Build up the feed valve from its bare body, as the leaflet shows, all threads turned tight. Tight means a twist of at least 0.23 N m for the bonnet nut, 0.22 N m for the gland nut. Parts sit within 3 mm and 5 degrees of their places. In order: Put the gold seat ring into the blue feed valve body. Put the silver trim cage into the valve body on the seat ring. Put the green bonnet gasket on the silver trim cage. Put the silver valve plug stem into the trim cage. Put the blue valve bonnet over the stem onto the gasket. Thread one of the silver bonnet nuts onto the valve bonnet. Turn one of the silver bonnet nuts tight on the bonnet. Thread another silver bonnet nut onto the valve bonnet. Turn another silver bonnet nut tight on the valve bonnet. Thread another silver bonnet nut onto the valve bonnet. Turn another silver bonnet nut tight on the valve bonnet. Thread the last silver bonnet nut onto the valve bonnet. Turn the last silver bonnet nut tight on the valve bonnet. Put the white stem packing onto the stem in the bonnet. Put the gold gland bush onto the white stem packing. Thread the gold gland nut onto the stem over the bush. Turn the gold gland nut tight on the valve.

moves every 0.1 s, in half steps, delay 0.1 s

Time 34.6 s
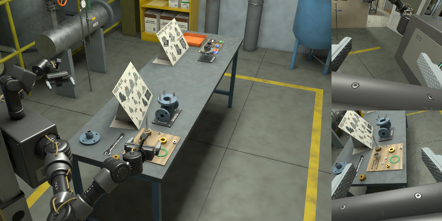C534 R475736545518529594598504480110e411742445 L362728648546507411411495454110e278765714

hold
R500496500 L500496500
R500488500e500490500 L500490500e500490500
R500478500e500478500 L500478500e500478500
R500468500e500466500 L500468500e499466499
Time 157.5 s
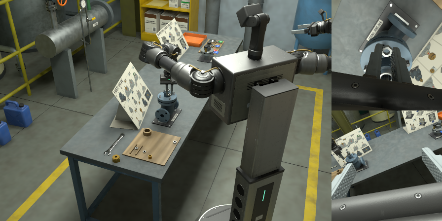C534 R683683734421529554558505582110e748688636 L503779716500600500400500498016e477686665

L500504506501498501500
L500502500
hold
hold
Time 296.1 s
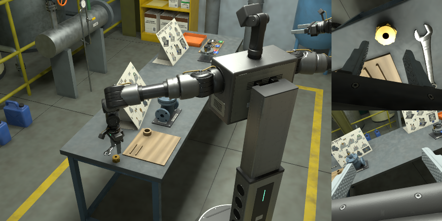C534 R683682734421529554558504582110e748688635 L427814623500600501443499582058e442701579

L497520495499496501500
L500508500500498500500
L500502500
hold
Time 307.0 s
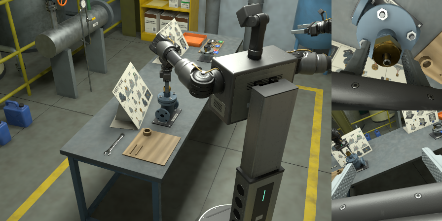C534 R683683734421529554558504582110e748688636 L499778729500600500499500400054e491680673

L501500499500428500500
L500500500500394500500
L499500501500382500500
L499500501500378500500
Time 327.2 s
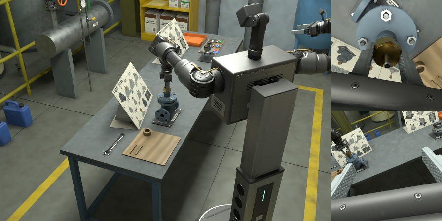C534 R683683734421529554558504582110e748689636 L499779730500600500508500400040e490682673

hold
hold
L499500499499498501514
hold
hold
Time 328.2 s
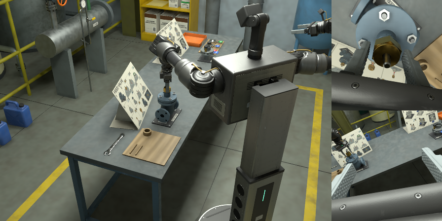C534 R683683734421529554558505582110e748689636 L499779729500600500507500400054e491682674

L500500500500394500500
L499500499500382500500
L499500499501382501500
L500502497500382500500
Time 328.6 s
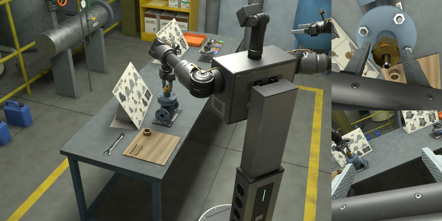C534 R683683734421529554558505582110e748689636 L499779730500600500567500426054e489686673

L500500500500380500500e497512500
L500500500500380500500e501498501
L501498501500382500500e501494501
L500500500500380500500
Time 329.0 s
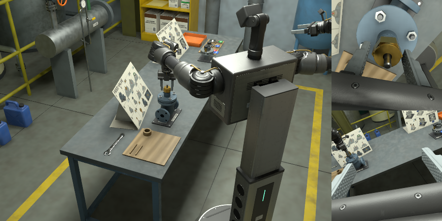C534 R683683734421529554558505582110e748688636 L499779729500600500600500503054e488689673

L500502497499382501500e501508501
L499498501500380500500e503494500
L500500500500380500500e501494501
L500500500500380500500e499500501
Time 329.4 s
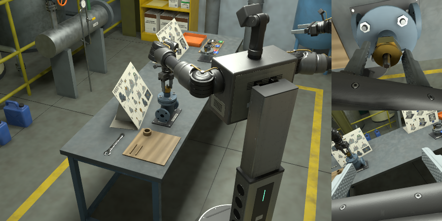C534 R683683734421529554558505582110e748689636 L499779729500600500562500578054e488689673

L501500499500382500500e497500500
L500500500500382500500e500500500
L500498500500380500500e501500499
L499500499500380500500e499500501
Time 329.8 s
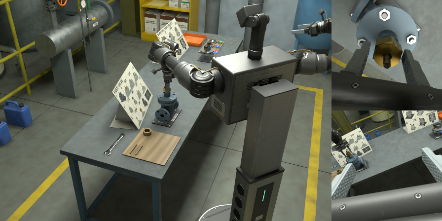C534 R683683734421529554558505582110e748689636 L499779729500600500480500598054e488689673

Re500498497 L499500499500378500500e500502500
L500500500500380500500e501494501
L501502499500382500500
L501496501500380500500e499498501
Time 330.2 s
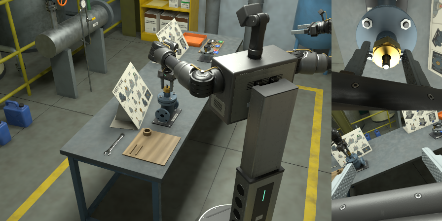C534 R683683734421529554558505582110e748689635 L499779729500600500412500548054e488689673

L499502499500380500500e500498500
L499500499500380500500
L500500500500404500500e501510499
L499500499500452500500
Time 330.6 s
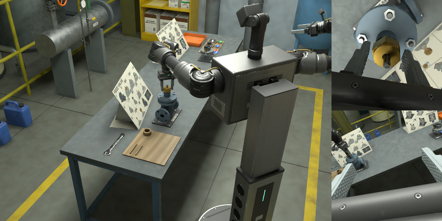C534 R683683734421529554558505582110e748688636 L499779729500600500407500463054e488690673

hold
hold
hold
L500500500500500500460
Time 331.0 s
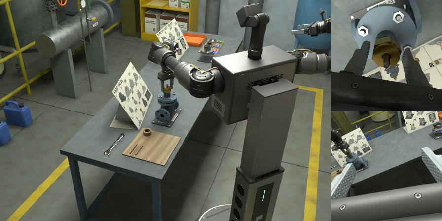C534 R683683734421529554558505582110e748688636 L499779729500600500417500444054e488690673

L500500500500500500460
L500500500500500500460
L499500499500500500490
L499500499500520500490
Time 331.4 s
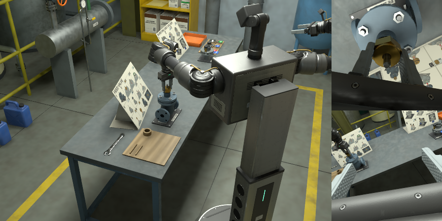C534 R683683734421529554558505582110e748688636 L499779729500600500417500444040e488690673

L500500500500554500490
L500500500500586500500
L501502499499606499500
L501502499499614499500e507472504
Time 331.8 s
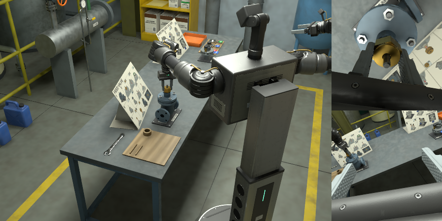C534 R683683734421529554558504582110e748688636 L499779730500600500401500486040e488689673

L501502499499620499500
L501502499500620500500
L500502497499618501500
L500500497499620501500e506496502
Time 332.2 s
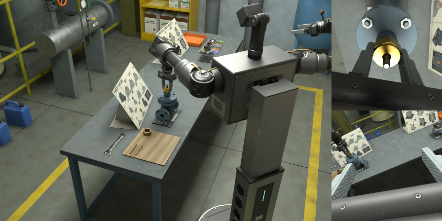C534 R683683734421529554558505582110e748688636 L499779730500600500424500566040e490683673

L500500497499620501500e500502500
L500500497499618501500e506498502
L500500497499618501500e507502504
L500500497499618501500e501502501
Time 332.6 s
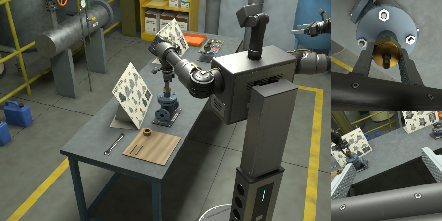C534 R683683734421529554558505582110e748689636 L499779730500600500502500600040e490682673

L501500499499618501500e501500501
L500500497499620501500e501502501
L500500497499620501500
L500500497500620500500e506500502
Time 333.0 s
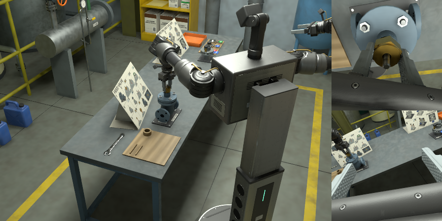C534 R683683734421529554558505582110e748688636 L499779730500600500577500564040e490683673

L500500497500618500500e500502500
L500500497500618500500e500504500
L500500497500620500500e500502500
L500500497500620500500e500502500
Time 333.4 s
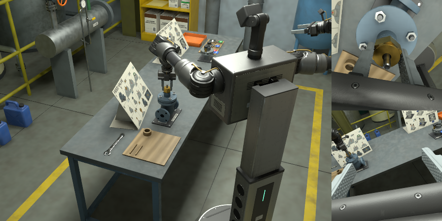C534 R683683734421529554558505582110e748689636 L499779730500600500598500483040e490682673

L500500497500618500500e500500500
L500500497500610500500e500500500
L500500497500600500500e500498500
L500500497500572500500e500502500
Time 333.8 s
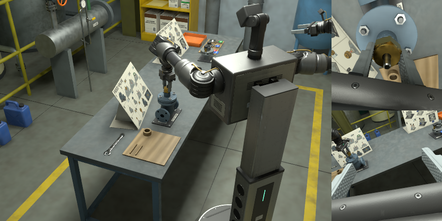C534 R683683734421529554558505582110e748689636 L499779730500600500554500416040e490682674

L500500497500538500500
hold
hold
L500500497500506500514
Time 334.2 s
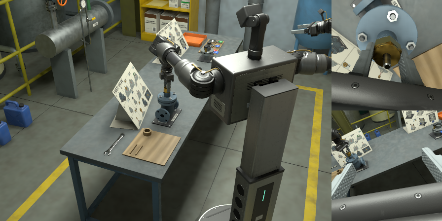C534 R683683734421529554558505582110e748689636 L499779730500600500534500406040e490682673

hold
hold
hold
hold
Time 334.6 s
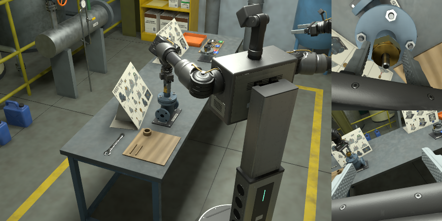C534 R683683734421529554558504582110e748689636 L499779729500600500532500405054e490682673

hold
L499472501
L503442500503496500500
L520420496514472499500
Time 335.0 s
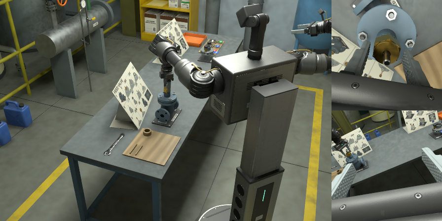C534 R683683734421529554558505582110e748689636 L499775730500600500532500405054e490681673

L536416489527446497500
L550424486534428492500
L558440482536422486500
L564452482537422479500
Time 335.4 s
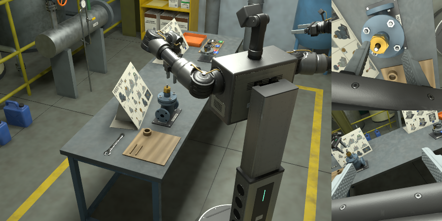C534 R683683734421529554557504582110e748689636 L507759727499598520567515427054e480671665

L567458482538424475500
L571462480536426471500
L574464477536432468500
L564470479528448471500
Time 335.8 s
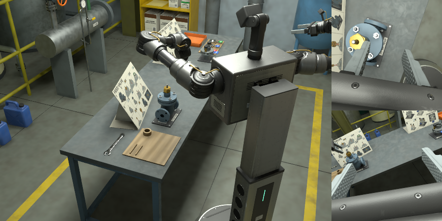C534 R683683734421529554557505582110e748689636 L522750723499589546597513478054e474671660

L549478484519466479500
L531488490512480487500
L518494495507488493500
L508498497
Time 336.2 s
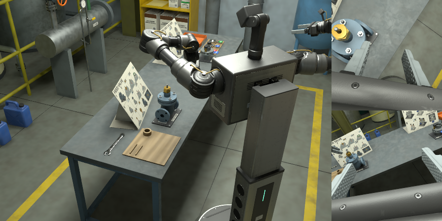C534 R683683734421529554558505582110e748689636 L531746720498582557600501502054e477670662

hold
hold
hold
hold
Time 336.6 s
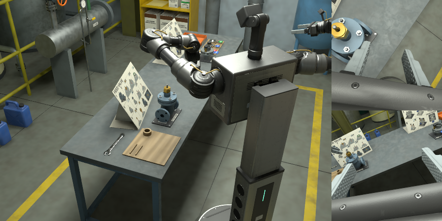C534 R683683734421529554558504582110e748689636 L532746720498582557600500503054e478669663

hold
hold
hold
hold
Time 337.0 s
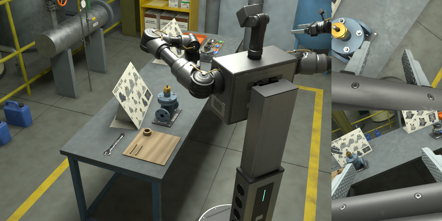C534 R683683734421529554558505582110e748689636 L532746720498582557600500503054e478669663

hold
hold
hold
hold
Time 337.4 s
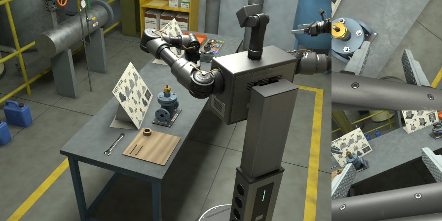C534 R683683734421529554558505582110e748689636 L532746720498582557600500503054e478669663

done
